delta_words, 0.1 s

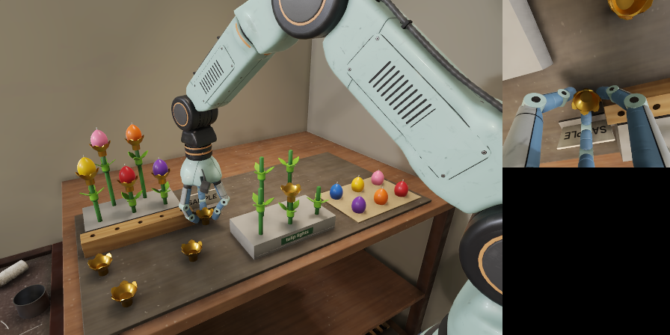R -121 414 653, 0 100 0, -96 0 27, 36, tips 0 -26 146, 23 13 146, -23 13 146. Base. Camera 452, -1 41 91, 100 2 0

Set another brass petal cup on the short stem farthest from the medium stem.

R up 17 close 18t500507497i490494496m510494496
